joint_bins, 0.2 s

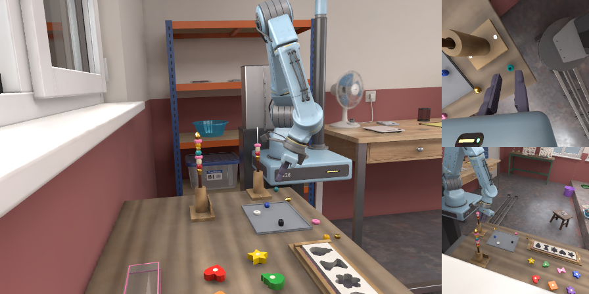R joints 33 34 28 140 -85 49 -21, 355 -129 49, -15 -40 -91, -94 35 0, 24. Torso joints 497. Camera 1278 -432 330, -97 13 -19, 14 99 -4

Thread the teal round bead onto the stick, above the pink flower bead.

127 133 124 128 121 126 134 83 128
